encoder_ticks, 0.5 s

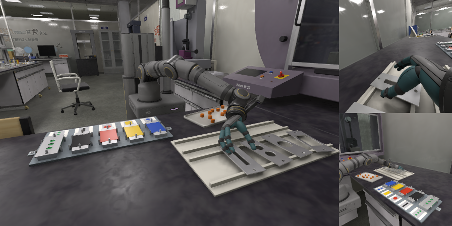R joints -10 73 29 46 77 -70 -11, 732 82 849, 81 -8 -58, -1 -99 12, 68, tips 13 -1 104, 17 79 106, 4 80 106. Torso joints 460. Base. Camera 1055 -261 1112, -87 34 -35, 37 93 -1
1940,2876,2374,2572,2926,1249,1922,68,13,-1,104,17,79,106,4,80,106,460,0,0,2048

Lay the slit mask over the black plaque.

1938,2881,2372,2567,2923,1252,1926,68,13,-1,104,17,78,106,4,80,106,460,0,0,2048
